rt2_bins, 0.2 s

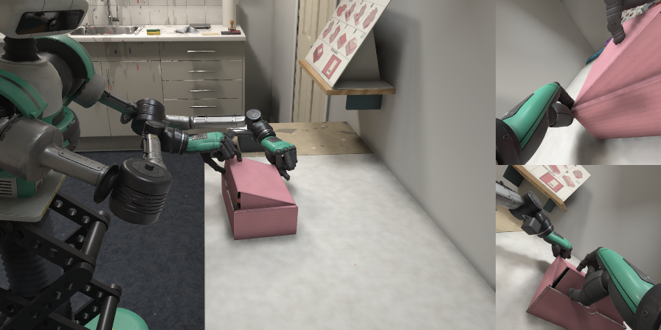R 505 67 914, 58 3 -81, 81 4 58, 25, tips 15 19 125, 15 74 125, 6 43 71, -10 41 63, -21 39 57. L 659 93 845, 21 -48 -85, -35 78 -52, 0, tips 10 -62 115, 22 -25 112, 6 -50 70, -9 -40 59, -21 -40 54. Base. Camera 431 -976 1415, 10 89 -43, 99 -11 1

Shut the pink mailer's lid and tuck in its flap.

0 123 126 129 127 152 127 193 128 128 128 128 128 128 128 128 128 128 128 128 128 128 128 128 128 128 128 128 128 255 124 160 148 121 97 150 128 128 130 127 127 129 128 128 129 128 128 128
